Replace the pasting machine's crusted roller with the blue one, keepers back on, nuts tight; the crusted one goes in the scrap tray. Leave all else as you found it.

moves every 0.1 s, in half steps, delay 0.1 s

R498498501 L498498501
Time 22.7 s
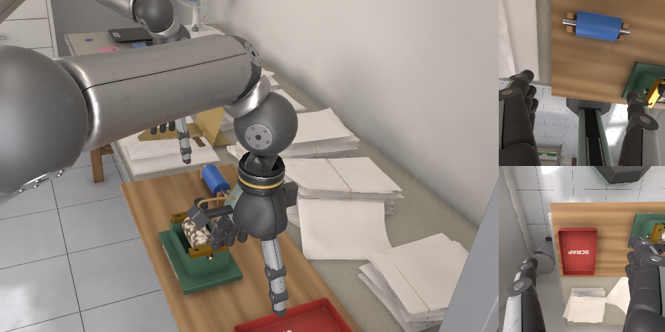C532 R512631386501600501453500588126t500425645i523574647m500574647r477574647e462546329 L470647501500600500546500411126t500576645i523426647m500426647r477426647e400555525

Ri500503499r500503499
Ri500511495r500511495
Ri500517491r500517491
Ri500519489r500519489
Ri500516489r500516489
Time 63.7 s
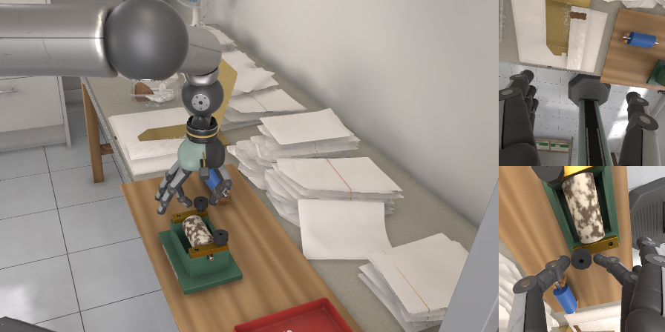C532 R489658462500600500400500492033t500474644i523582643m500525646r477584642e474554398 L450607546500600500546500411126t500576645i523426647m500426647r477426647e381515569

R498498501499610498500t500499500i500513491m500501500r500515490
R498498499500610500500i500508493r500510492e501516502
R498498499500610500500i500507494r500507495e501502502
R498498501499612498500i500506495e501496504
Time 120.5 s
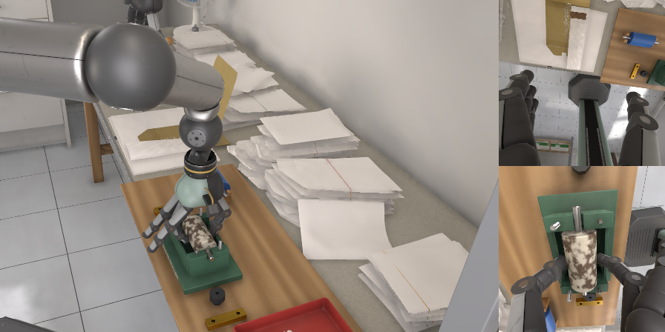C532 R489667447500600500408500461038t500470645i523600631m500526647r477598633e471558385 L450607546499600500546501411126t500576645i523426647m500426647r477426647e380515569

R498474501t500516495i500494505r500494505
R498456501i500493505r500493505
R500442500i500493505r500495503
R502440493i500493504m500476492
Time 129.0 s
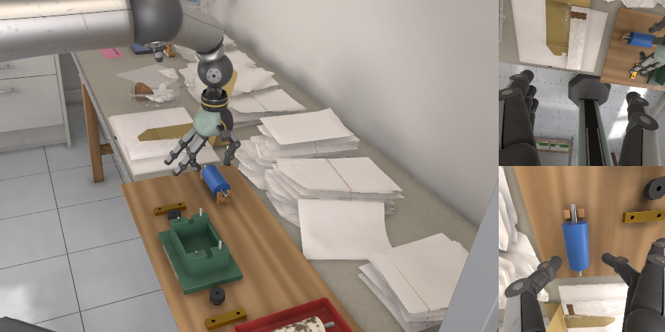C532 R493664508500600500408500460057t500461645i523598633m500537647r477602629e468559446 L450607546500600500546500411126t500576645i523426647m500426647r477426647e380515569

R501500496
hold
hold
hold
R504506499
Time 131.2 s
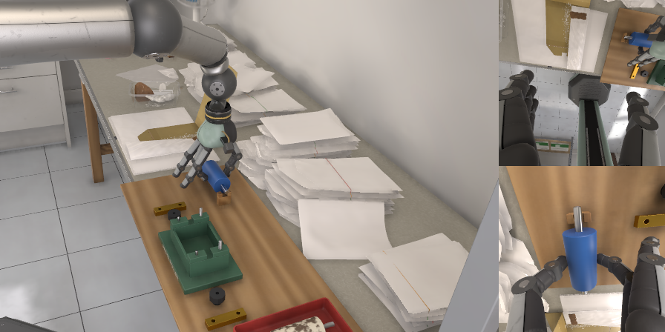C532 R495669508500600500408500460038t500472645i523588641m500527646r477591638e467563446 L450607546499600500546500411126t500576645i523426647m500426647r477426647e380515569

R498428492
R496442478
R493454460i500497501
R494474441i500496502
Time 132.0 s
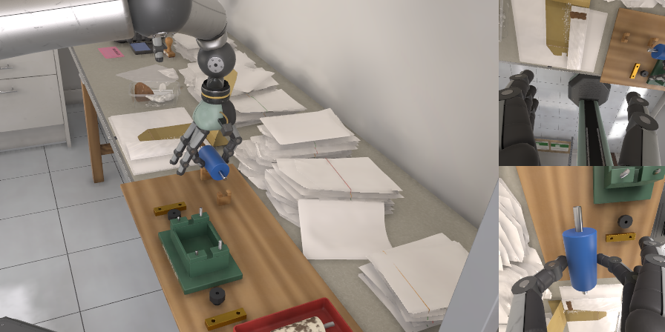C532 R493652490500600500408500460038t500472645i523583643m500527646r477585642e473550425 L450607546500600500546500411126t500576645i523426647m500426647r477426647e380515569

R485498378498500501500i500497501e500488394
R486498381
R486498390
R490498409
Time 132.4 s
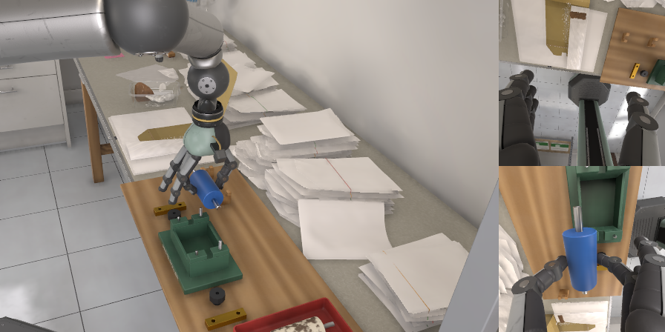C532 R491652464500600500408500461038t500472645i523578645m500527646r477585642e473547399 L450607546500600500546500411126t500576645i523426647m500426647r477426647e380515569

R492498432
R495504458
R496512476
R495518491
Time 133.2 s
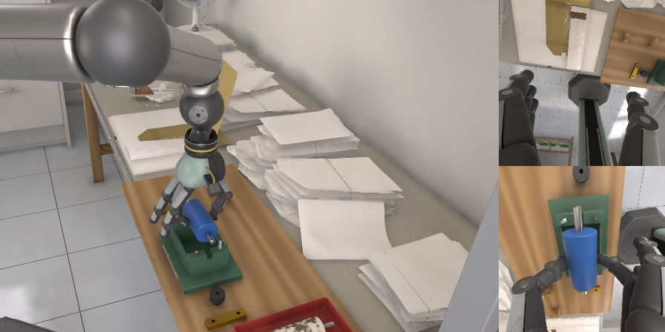C532 R489657446500600500408500461038t500472645i523578645m500527646r477585642e470550384 L450607546499600500546501411126t500576645i523426647m500426647r477426647e381515569

hold
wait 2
R497496503
hold
hold
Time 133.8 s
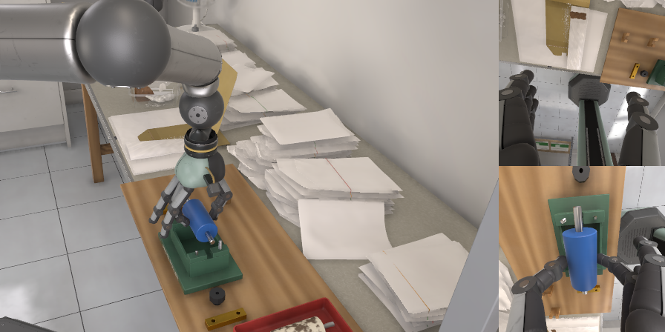C532 R489656447500600500408500461038t500472645i523578645m500527646r477585642e470550384 L450607546499600500546501411126t500576645i523426647m500426647r477426647e381515569

hold
R496506501
R497516503
R497526503
R497530503
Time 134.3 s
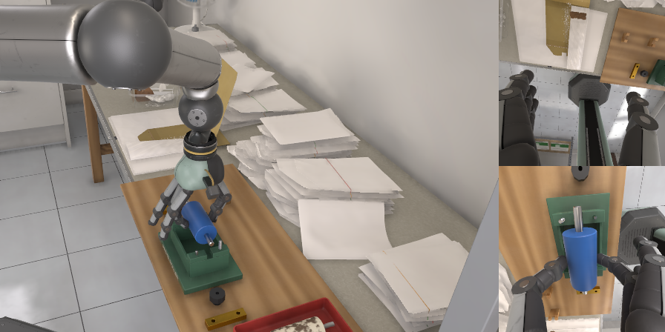C532 R489659447500600500408500461038t500472645i523578645m500527646r477585642e471551385 L450607546500600500546501411126t500576645i523426647m500426647r477426647e380515569

R496526501e505510511
R496518501e504506507
R496508499e502502508
hold
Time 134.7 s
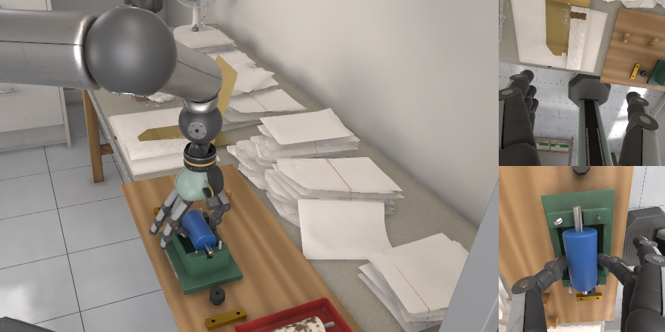C532 R489665447500600500408500461038t500472645i523578645m500527646r477585642e472554387 L450607546499600500546501411126t500576645i523426647m500426647r477426647e381514569

hold
R498496501
hold
R498500501
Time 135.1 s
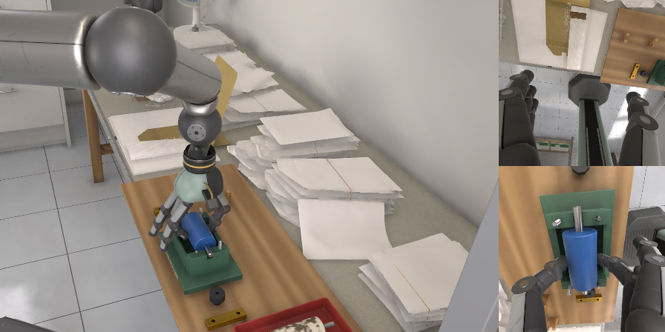C532 R489665447500600500408500461038t500472645i523578645m500527646r477585642e472554387 L450607546499600500546501411126t500576645i523426647m500426647r477426647e380515569

R498504501
R498506501
R498506501
R498506499
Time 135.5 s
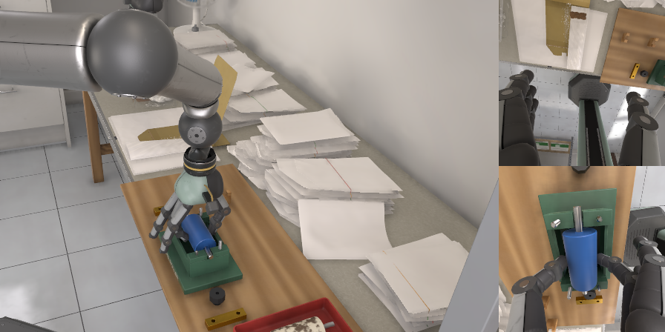C532 R489667447500600500408500461038t500472645i523578645m500527646r477585642e472555387 L450607546499600500546501411126t500576645i523426647m500426647r477426647e380515569

R498506499
R498496501
hold
R498498501
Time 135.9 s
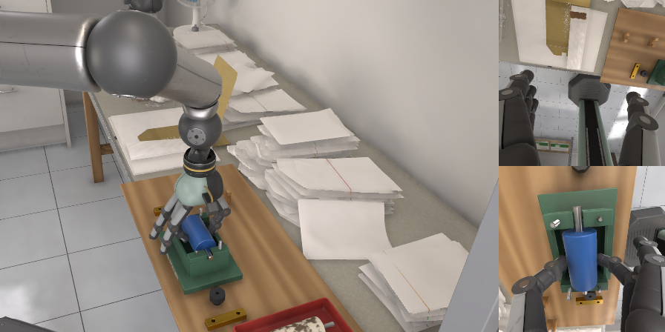C532 R489667447500600500408500461038t500472645i523578645m500527646r477585642e472555387 L450607546500600500546501411126t500576645i523426647m500426647r477426647e380515569

hold
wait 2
R496500499t500510497m500483495
Rt500503499m500495499
R498500499t500499500m500501500
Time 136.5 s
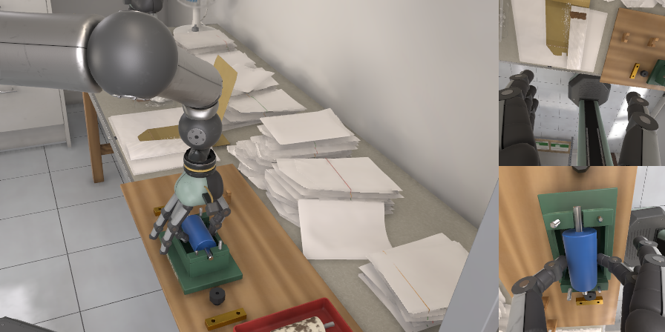C532 R489667447500600500408500461038t500471645i523578645m500527646r477585642e472555387 L450607546499600500546501411126t500576645i523426647m500426647r477426647e380515569

hold
Rt500499500
R498498501m500501500
R498488501t500497500m500503500
R498476501t500492500i500509495m500507500r500507496
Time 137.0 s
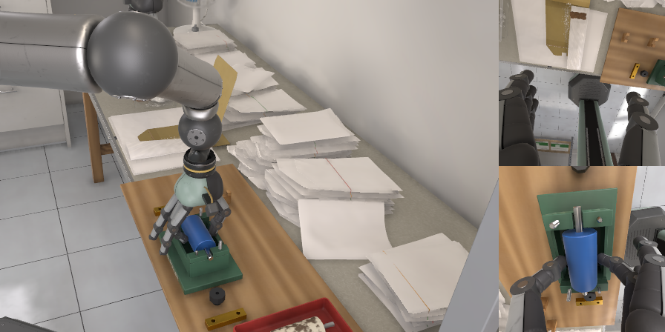C532 R489667447500600500408500461042t500469645i523578645m500529646r477585642e472555387 L450607546499600500546501411126t500576645i523426647m500426647r477426647e380515569

R498462501t500493500i500514492r500510493
R497452503t500499500i500514492m500501500r500512491
R489456513t500498500i500512492m500502500r500511491
R485468527t500495500i500510493m500505500r500508493
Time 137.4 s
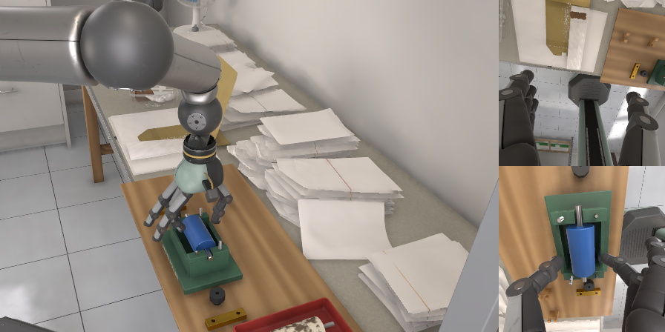C532 R488659448500600500408500461052t500464645i523591638m500534646r477595635e471552386 L450607546499600500546501411126t500576645i523426647m500426647r477426647e380515569

R477482544t500491500i500508494m500509500r500505496
R468494558t500489500i500506496m500511500r500503498
R458498576t500488500i500504497m500511500e514496573
R453498592t500490500i500502498m500509500e512496590
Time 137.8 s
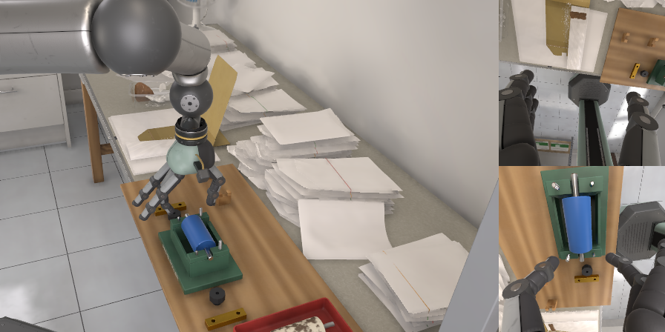C532 R483656458500600500408500461071t500456645i523601630m500544647r477603629e472550392 L450607546499600500546501411126t500576645i523426647m500426647r477426647e381515569

R451498592
R453500585
R461502571
R470510556
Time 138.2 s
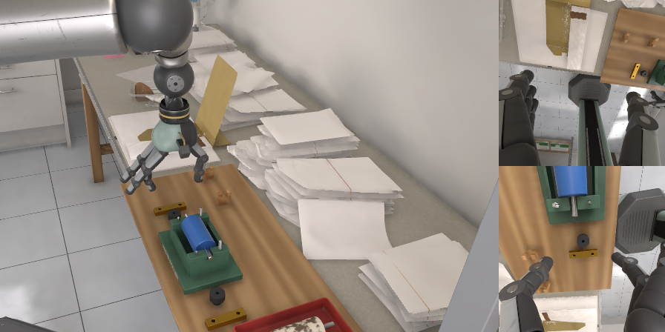C532 R473656478500600499408500461085t500448645i523602629m500551647r477602629e474550411 L450607546499600500546500411126t500576645i523426647m500426647r477426647e380515569

R479526539
R487544522
R494556510
R497558503e499532521
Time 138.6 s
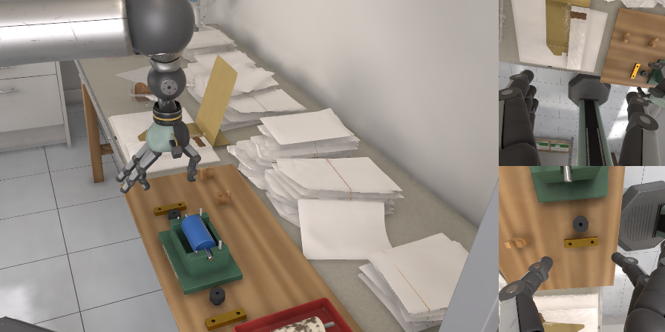C532 R469664486500600499408499461085t500448645i523602629m500551647r477602629e474555422 L450607546500600500546500411126t500576645i523426647m500426647r477426647e380515569

R498546499
R498526499
R497514497
hold
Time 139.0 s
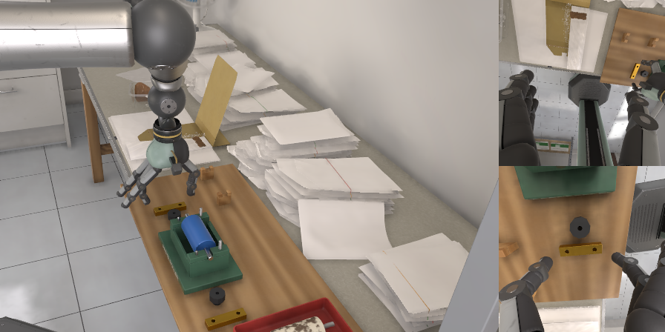C532 R469673486500600499408499461086t500448645i523602629m500551647r477602629e474560425 L450607546500600500546500411126t500576645i523426647m500426647r477426647e381514569

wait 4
R499498498
hold
hold
hold
R499504498
R499512498t500502500m500498500
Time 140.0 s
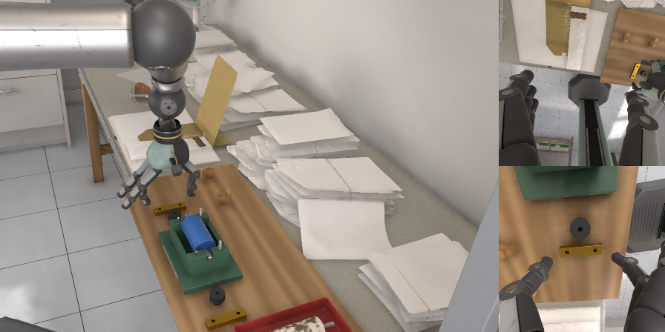C532 R469673486500600500408500461086t500448645i523602629m500551647r477602629e474561424 L450607546500600500546500411126t500576645i523426647m500426647r477426647e381514569

R499520498t500505500m500496500
R499526498t500508500i500497503m500491500r500498502
R500522500t500503500i500501500m500498500r500500499
R500516500502498499500t500504500m500497500
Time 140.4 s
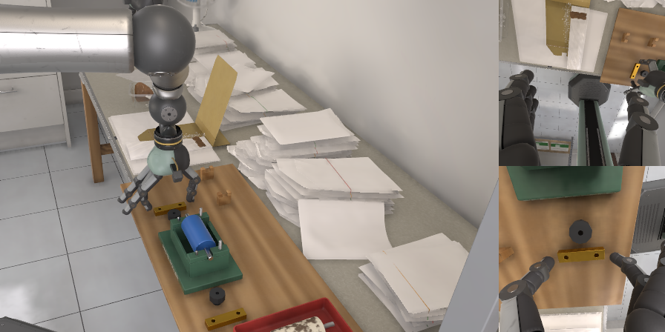C532 R469677486500600500408499461078t500451645i523602629m500547647r477602630e474564425 L450607546500600500546500411126t500576645i523426647m500426647r477426647e381514569

R498508499t500506500i500501499m500495500
Rt500502500m500495500
Rt500498500m500499500
Rt500502500i500501499m500493500r500503497
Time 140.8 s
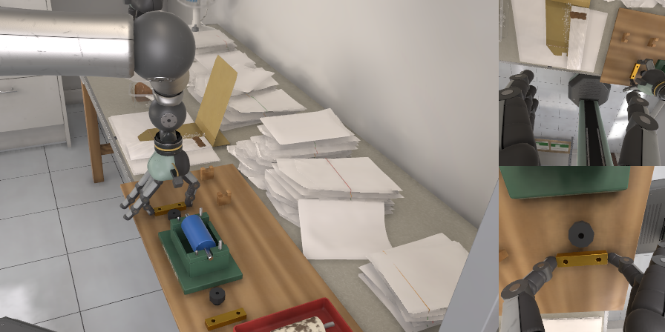C532 R469680486500600500408500460071t500455645i523601631m500544647r477598633e474565425 L450607546500600500546500411126t500576645i523426647m500426647r477426647e381514569

Rt500507500i500498502m500486499r500500499
Rt500511499i500494505m500483498r500497503
R499496498i500493506r500495504
R499488498t500513499i500493506m500483498r500496503
R500476500i500494504r500496503
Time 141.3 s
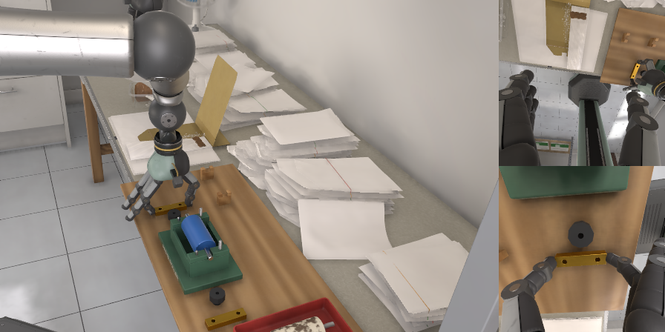C532 R469679486500600500408500460069t500454645i523596635m500541647r477594636e474565425 L450607546500600500546500411126t500576645i523426647m500426647r477426647e381514569

R498456501r500496502
R498440499i500496502m500482497r500497502
R498430499i500495503r500498501
R499432496i500494503r500496502
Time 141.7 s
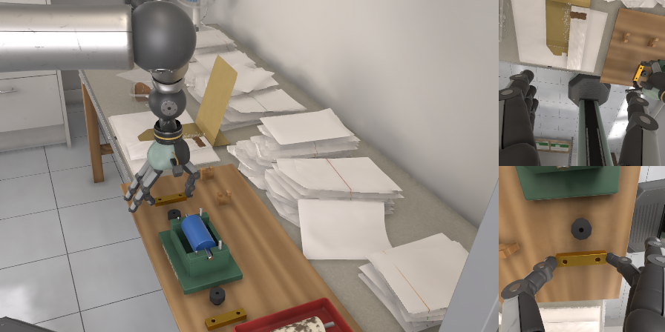C532 R470671486500600501408500460069t500455645i523589640m500541647r477589640e474560423 L450607546499600500546500411126t500576645i523426647m500426647r477426647e381514569

R505438488i500494503
R510450476r500496502e497466480
R517468464i500495502r500495502
R524484450
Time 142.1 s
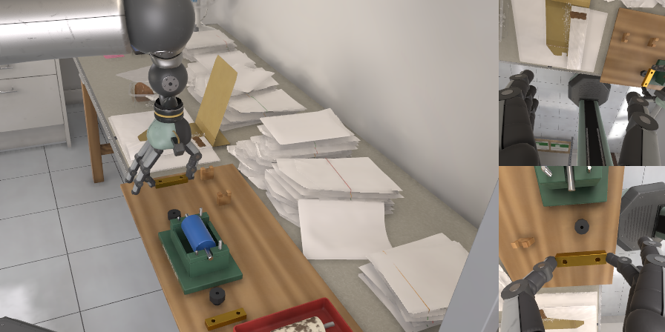C532 R471658483500600500408500460069t500455645i523582643m500541647r477585642e474552418 L450607546500600500546500411126t500576645i523426647m500426647r477426647e381515569

R533494433i500496502r500495502
R537500424
R535502430498502501500
R531500440
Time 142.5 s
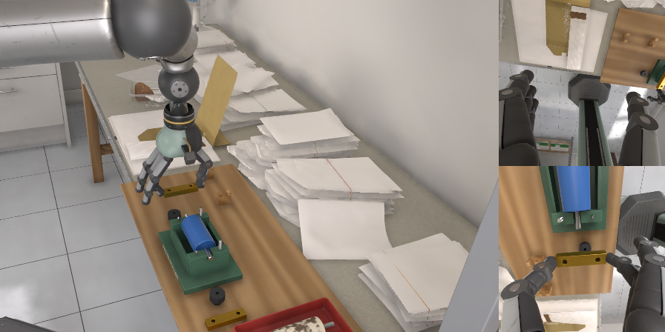C532 R478656470500600501408500460069t500455645i523578645m500541647r477579644e474550404 L450607546500600500546500411126t500576645i523426647m500426647r477426647e380515569

R522498459
R512498474
R503498489
hold
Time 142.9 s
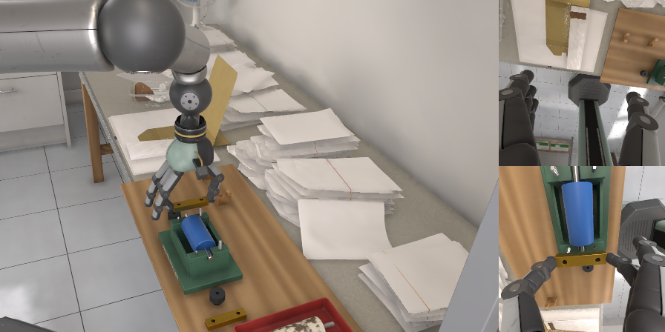C532 R483657459500600500408499461069t500455645i523577645m500541647r477579644e473551395 L450607546499600500546501411126t500576645i523426647m500426647r477426647e380515569

hold
hold
hold
R496500499
R494502502e502498506
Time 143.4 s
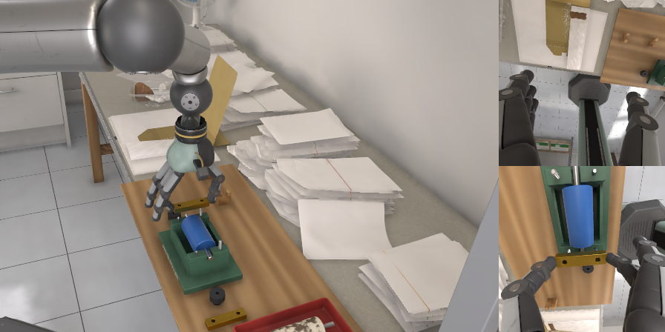C532 R483657459500600500408500461069t500455645i523577645m500541647r477579644e473551395 L450607546499600500546501411126t500576645i523426647m500426647r477426647e380515569

R494506502e502498506
R496506501
R498508501
R498508501
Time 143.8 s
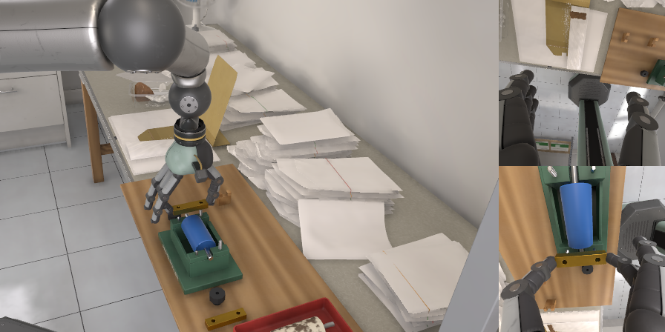C532 R483658459500600500408500461069t500455645i523577645m500541647r477579644e473551396 L450607546499600500546501411126t500576645i523426647m500426647r477426647e380515569

R498508499
R498508499
R498508499
R498508501
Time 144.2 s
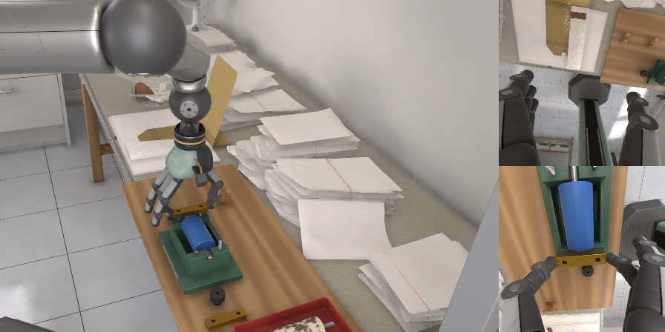C532 R483661459500600500408499461069t500455645i523577645m500541647r477579644e473552396 L450607546499600500546501411126t500576645i523426647m500426647r477426647e380515569

R498508501
R498508501
R498508501
R498506499
